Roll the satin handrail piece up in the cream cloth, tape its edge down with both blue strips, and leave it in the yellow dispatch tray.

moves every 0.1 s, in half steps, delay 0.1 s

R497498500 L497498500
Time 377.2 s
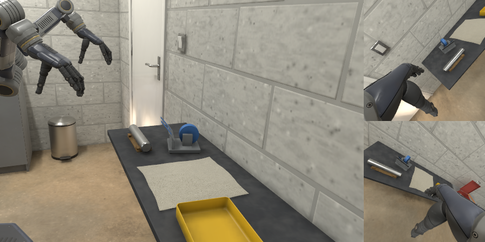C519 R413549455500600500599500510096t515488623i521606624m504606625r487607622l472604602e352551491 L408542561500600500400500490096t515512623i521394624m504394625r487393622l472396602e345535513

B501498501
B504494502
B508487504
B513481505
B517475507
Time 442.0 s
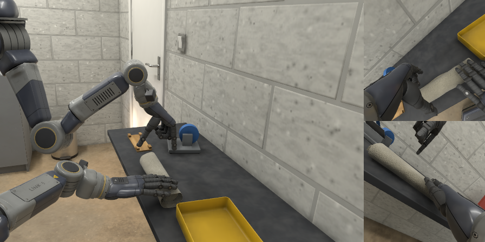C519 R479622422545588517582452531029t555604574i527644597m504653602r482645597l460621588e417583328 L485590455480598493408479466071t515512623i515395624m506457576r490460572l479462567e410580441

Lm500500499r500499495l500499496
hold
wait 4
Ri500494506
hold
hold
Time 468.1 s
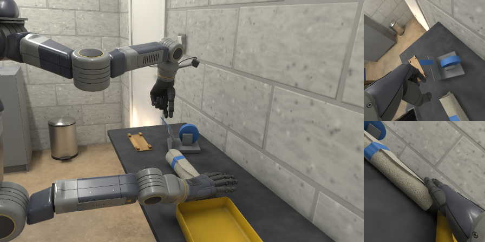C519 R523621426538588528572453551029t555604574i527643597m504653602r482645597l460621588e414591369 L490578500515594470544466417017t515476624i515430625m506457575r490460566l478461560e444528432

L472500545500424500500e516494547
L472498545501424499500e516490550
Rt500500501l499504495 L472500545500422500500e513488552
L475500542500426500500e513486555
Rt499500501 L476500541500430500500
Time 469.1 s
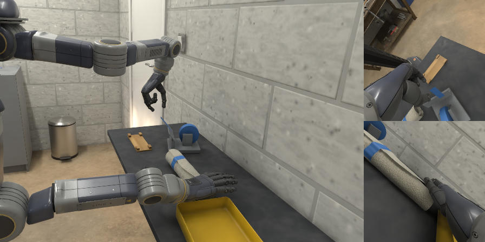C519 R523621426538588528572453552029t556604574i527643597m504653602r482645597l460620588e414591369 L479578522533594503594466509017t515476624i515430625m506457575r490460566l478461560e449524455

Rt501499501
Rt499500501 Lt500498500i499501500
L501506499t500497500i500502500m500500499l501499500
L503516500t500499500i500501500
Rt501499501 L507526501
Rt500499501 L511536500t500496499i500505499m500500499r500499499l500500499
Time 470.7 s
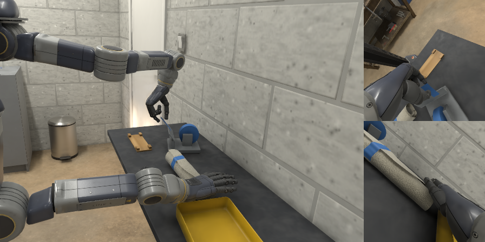C519 R523621426538588528572453552029t555604575i527643597m504653602r482645597l460621588e414591369 L484589522534594503594466509007t515469624i516438626m506457574r490460566l479461560e449528458

Lt500495500i501506500
Rt499500500 Lt500496500i501505500
Rt495502501 Lt500496500i501505500
Rt492503501 Lt500496500i500506500
Rt494502501 Lt500496500
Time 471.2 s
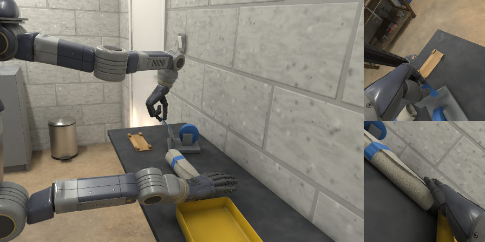C519 R523621426538588527572453552029t555604574i527643597m504653602r482645597l460621588e414591369 L484589523534594503594466509000t515463624i517445626m506457574r490460566l479461560e449528458

Rt498500501 Lt500496500i500504499
Rt502498501 Lt500495500i501505499
Rt503498501 Lt500494500
Lt500493499
Rt503499501 Lt500494499i500503499
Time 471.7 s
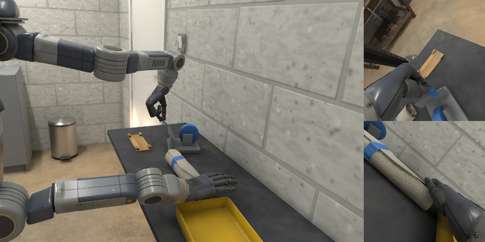C519 R523621426538588528572453551029t555604574i527643597m504653602r482645597l460621588e414591369 L484589522534594503594466509000t515459626i517446626m506457574r490460566l479461560e449528458

Lt500494498i501508498m500500499r500500499l500500499
Lt500492497i501510497m500500497r500500497l501500497
Rt502499500
Rt500500501 Lm500500497r500500497l501500497
Rt501499501 Lm500500497r500500497l500500498
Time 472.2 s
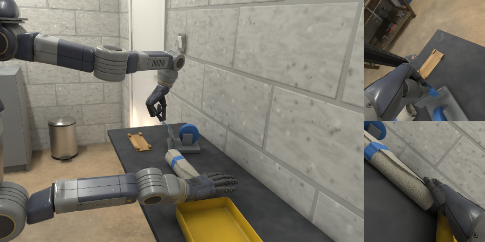C519 R523621426538588527572453552030t557603574i527643597m504653602r482645597l460621588e414591369 L484589522534594503594466509000t515460625i516447626m506457572r490460563l479461557e449528458

Rt498500501 Lm500500497l500500498
Rt500499501 Lm500500497r500499498l500499498
Rt498500500l500499500
Lm500499498r500499499
Rl500502497 Lr499499499
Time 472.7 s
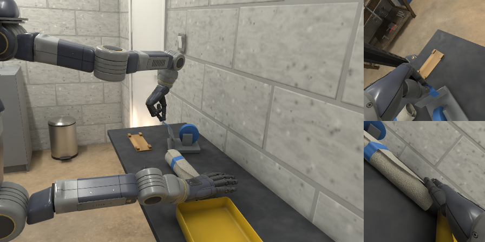C519 R523621426538588528572453551029t555604574i527643597m504653602r482645597l461619590e414591369 L484589522534594503594466509000t515460625i516447626m506456567r490459560l479460554e449528458

hold
L500498500
Rl499503496 L503498500
Rt500500501 L507496499
L511492500
Rt501500501 L516490501
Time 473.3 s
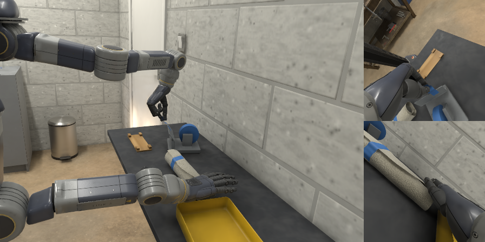C519 R523621426538588528572453551029t555604574i527643597m504653602r482645597l461620589e414591369 L485589522533594503594466509000t515460625i516447626m506456566r490459559l479460554e449528459

L517490503
L518490501
Rt501499501 L518490501
Rt501499501 L518488501
L518484501
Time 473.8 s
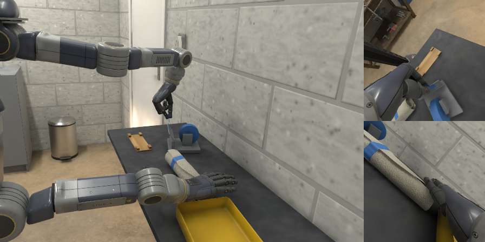C519 R523621426538588527572453552029t557604574i527643597m504653602r482645597l460620589e414591369 L490586523533594503594466509000t515460625i516447626m506456566r490459559l479460554e449526464

Rt499500501 L517476500
L513464501
L510458496501504499500
Rt500499500 L506456486501512501500
L506464469503528503500
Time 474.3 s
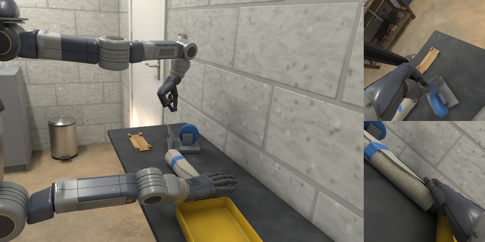C519 R523621426538588527572453552029t556604574i527643597m504653602r482645597l460620589e414591369 L495577522533594502594467505000t515460625i516447626m506456566r490459559l479460554e449521467

Rt499500501 L506478452504548504500e503500438
Rt500500501 L506492435506562508500t501491497e500510421
L504498428507568510500e492518409
L504500425507572510500e484524408
L504502425507574510500e476524408
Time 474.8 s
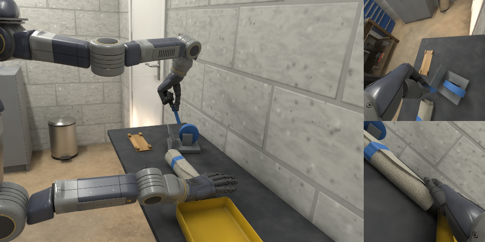C519 R523621426538588528572453552029t556604574i527643597m504653602r482645597l460620588e414591369 L496574507526596491586473457000t515460625i516448626m506456566r490459559l479460554e449523449

L506502424507574510500
L506502424507574510500
Rt498500501 L506502424508574508500
L506504424508574508500e458520426
L506508424508574506500
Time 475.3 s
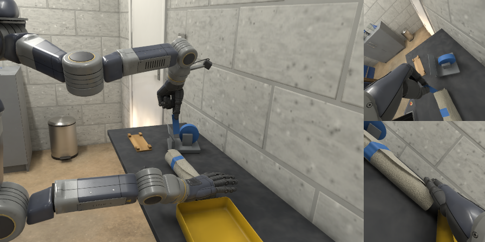C519 R523621426538588527572453552029t555604574i527643597m504653602r482645597l460620588e414591369 L498575483506599487531485406000t514461625i516448626m506456566r490459559l479460554e437531421

L504512422508574500500
L503514421510574496500
L503516421511574494500e429532441
Rt500500501 L503518421511572494500e431528450
L501518422510572496500e434526459
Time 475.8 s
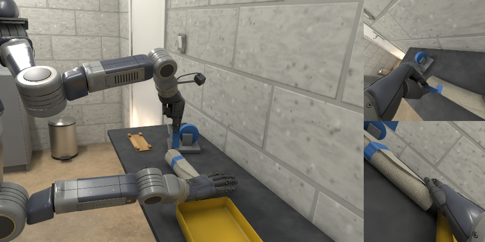C519 R523621426538588527572453552029t555604574i527643597m504653602r482645597l460620588e414591369 L499579464502600493468494405000t514461625i516448626m506456566r490459559l479460554e423538406

L501520422510574496500e438526469
Rt497500501 L501520422511574494500e441524475
Rt495501501 L501520428510570493500
L501524436508560494500
Rt502499500 L500532455506544497500
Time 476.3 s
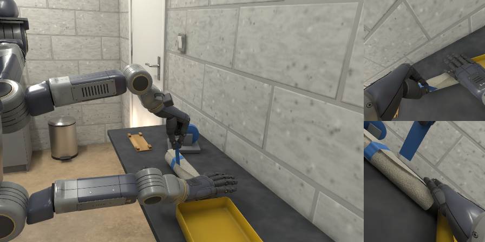C519 R523621426538588527572453552029t555604575i527643597m504653602r482645597l460621588e414591369 L500585443505600501416505447000t513461625i516448626m506456566r490459559l479460554e405545398

Rt499500500 L500540475503526500500
Rt502499500 L499538490501512499500
L497528497
Rt502499500 L497516500
Le504496499
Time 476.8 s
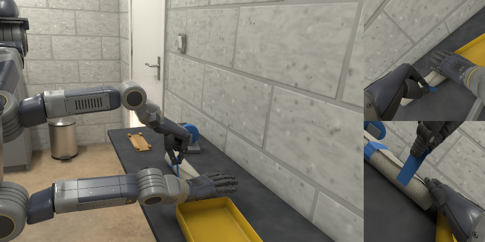C519 R523621426538588528572453551029t554604574i527643597m504653602r482645597l460621588e414591369 L500594438507600503408508463000t514461625i516448626m506456566r490459559l479460554e400552399

hold
Rt502499501
hold
hold
hold
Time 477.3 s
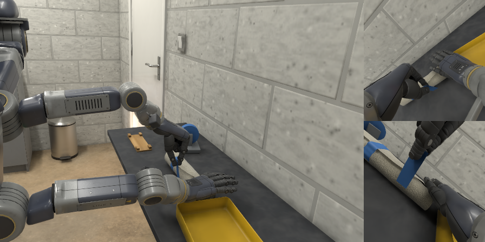C519 R523621426538588528572453551029t556604574i527643597m504653602r482645597l460621588e414591369 L500594438507600503408507462000t514461625i516448626m506456566r490459559l479460554e400552398

hold
L497498503
Rt500500501
hold
Rt499500501
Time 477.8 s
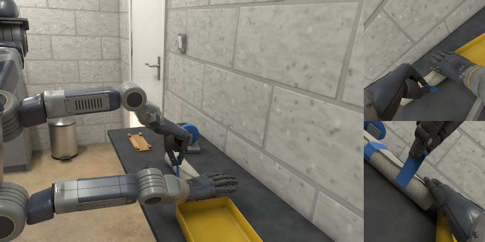C519 R523621426538588528572453551030t557604574i527643597m504653602r482645597l460621588e414591369 L500594438507600503408507462000t514460625i516448626m506456566r490459559l479460554e400552398

hold
Rt500499501
hold
Rt499500501
hold
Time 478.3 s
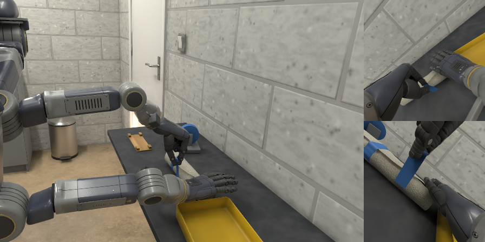C519 R523621426538588528572453551030t556604575i527643597m504653602r482645597l460621588e414591369 L500594438507600503408507462000t514460625i516448626m506456566r490459559l479460554e400552399

Rl500499500
hold
Rt500500501
Rl499504495
Rt499500501
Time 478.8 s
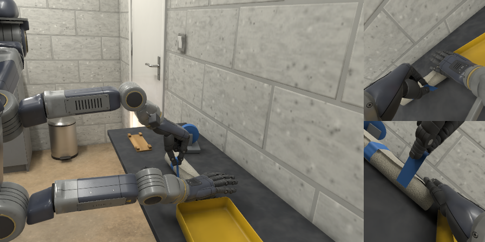C519 R523621426538588527572453552030t557603575i527643597m504653602r482645597l461618591e414591369 L500594438507600503408507462000t514460625i516448626m506456566r490459559l479460554e400552399

Rt498500501
Rt500500501 L501502501
Rt499500500 L506502503501498501500
L514504506504496501500
Rt497501501 L521506507507496501500
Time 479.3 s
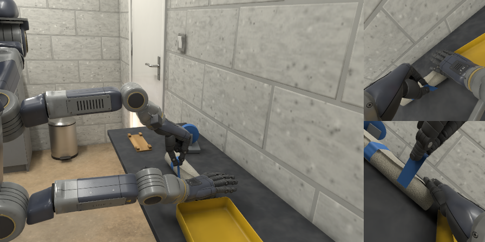C519 R523621426538588527572453552030t557603574i527643597m504653602r482645597l460620588e414591369 L502595438506600505408507461000t514460625i516448626m506456566r490459559l479460554e402552399

Rt497501501 L524506510506496503500
L525506511503496506500
L527506513497498511500
Rt498500501 L528506514493500516500
Rt499500501 L527506513492500520500
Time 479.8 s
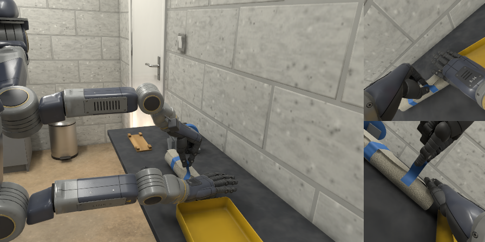C519 R523621426538588527572453552029t555604574i527643597m504653602r482645597l460620588e414591369 L509597441499600506409501459000t514460625i516447626m506456566r490459559l479460554e410550402

Rt501499501 L523508511490500521500
L521508510490500521500
Rt501499500 L518510510490500521500e559466540
L517512508490500521500
L516514507492500520500
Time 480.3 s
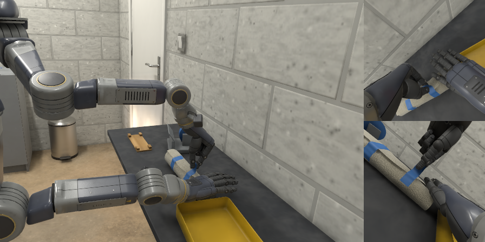C519 R523621426538588528572453551029t555604574i527643597m504653602r482645597l460621588e414591369 L515599443478597497411479460000t514460625i516447626m506456566r490459559l479460554e426541411

L511514508493500516500
L506514506494500511500
L501512501497500506500
L499508501499500501500
L500504503t502494498i501506498m500500501r500500501
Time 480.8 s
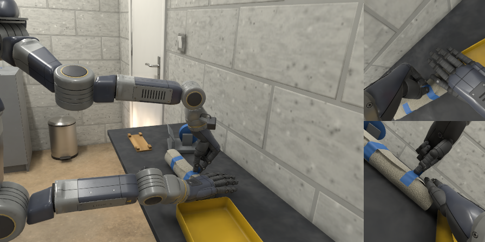C519 R523621426538588528572453551029t555604574i527643597m504653602r482645597l460621588e414591369 L517603444467594492414466461000t514460625i516447626m506456566r490459559l479460554e435538421

Rl500502497 L503502503t502497499i501502499m500501505r500500502l501501502
Rt501499501 L504502504500500500500t501506500i499493500m500500506l501502503
L504502504t502502500i500498500m500500506r500502504l501502503
Rt502499501 L504502504t501510499i498490499l500500502
L503500503t501504499i499496499r500501503l500500502
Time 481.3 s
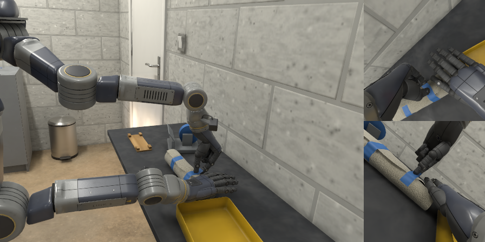C519 R523621426538588528572453551029t555604574i527643597m504653602r482645597l461621588e414591369 L518604445466594492414466461000t514463625i516443626m506456573r490460563l479462557e436538423

L504500501t501512499i498487498
L506502503t501507500i499496500
L504502504t501509500i500492500r500499501l500499501
Rt499500500 L501500504i500496501
L500494503t500504500i500494500
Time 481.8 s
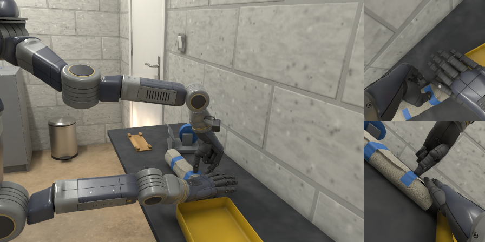C519 R523621426538588528572453551030t556604574i527643597m504653602r482645597l461621588e414591369 L520605446466594492414466461018t516476624i515431625m506456574r490460566l479461559e438538426

L497488500500500497500t500503500
L490488496501500487500i500497500
L482490493506502477500
L475492492508502472500
L472492492510502467500e434530436
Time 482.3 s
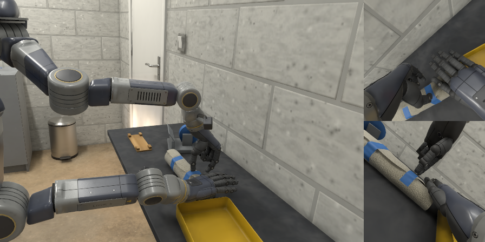C519 R523621426538588528572453551029t555604574i527643597m504653602r482645597l461621588e414591369 L518602445478597495411478461022t515479624i515427625m506456574r490460566l478461560e433540418

Rt500499501 L473494493510502467500
Rt499500501 L475498494508502469500
Rt498500501 L479504496506500475500
Rt496501501 L486508497504500482500
Rt497500501 L493514499503500492500
